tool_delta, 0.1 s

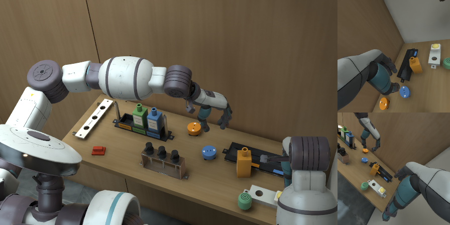R 274 1019 806, 0 100 1, 20 -1 98, 119, tips 21 -14 152, 30 130 154, 6 130 155. L 83 1112 1107, 0 100 0, -94 0 -34, 35, tips 21 -30 153, 34 -86 155, 9 -86 154. Camera 1301, -5 68 73, 100 7 0

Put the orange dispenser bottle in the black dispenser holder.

R500500500500500500500t500500500i500500500 L541471500501501516501t500500500i500499500m500500500
